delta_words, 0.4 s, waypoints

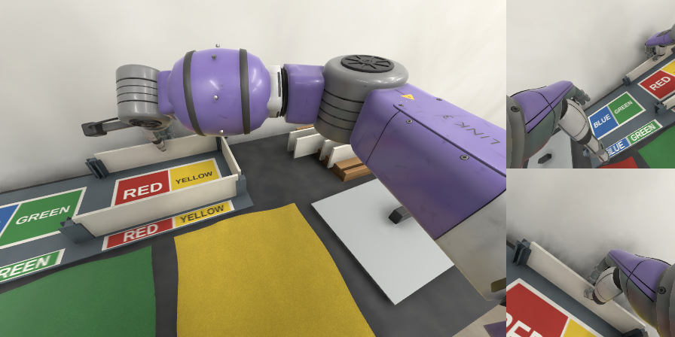R -228 273 402, -8 97 22, -42 -23 88, 1, tips 15 39 124, 20 55 125, 4 54 125, -12 54 121. L -454 107 109, 0 100 0, 34 0 -94, 96, tips 15 12 123, 21 -106 124, 4 -106 125, -12 -107 122. Base. Head -20 41. Camera 335, 0 66 75, 100 0 0

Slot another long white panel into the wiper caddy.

R down 5 tipaway 1 close 1t500518493i500489495m500496498r501498499 L right 0 B500500500
